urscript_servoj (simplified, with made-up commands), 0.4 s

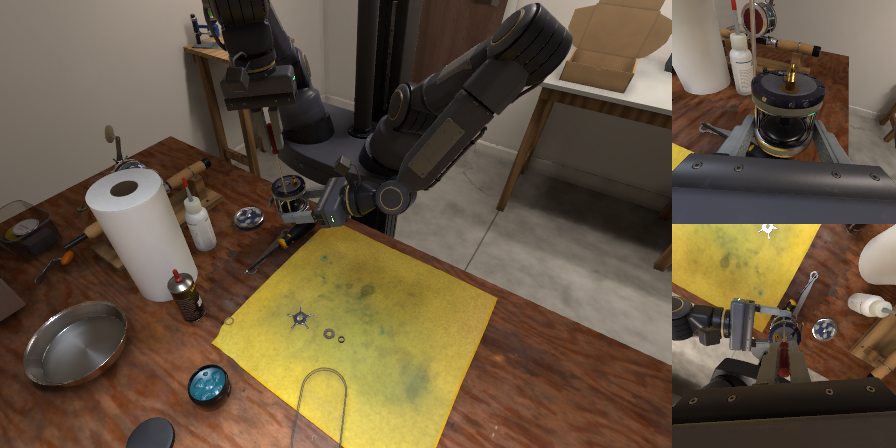R joints -35 43 13 61 -18 89 -166, 448 95 247, -3 10 -99, 57 -82 -10, 11. L joints 42 34 27 125 65 41 27, 412 99 73, 30 -89 -34, -95 -32 0, 69. Torso joints 529. Base. Camera 863 514 594, -60 -41 -69, -56 83 0
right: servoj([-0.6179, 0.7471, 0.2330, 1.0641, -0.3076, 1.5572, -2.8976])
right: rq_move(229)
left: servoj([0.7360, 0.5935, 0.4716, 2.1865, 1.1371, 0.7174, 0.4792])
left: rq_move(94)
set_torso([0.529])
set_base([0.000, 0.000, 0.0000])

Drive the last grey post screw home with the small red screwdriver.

right: servoj([-0.6655, 0.7391, 0.1406, 1.0887, -0.2601, 1.5250, -2.6000])
right: rq_move(255)
left: servoj([0.7379, 0.5941, 0.4718, 2.1868, 1.1378, 0.7201, 0.4769])
left: rq_move(117)
set_base([0.000, 0.000, 0.0001])
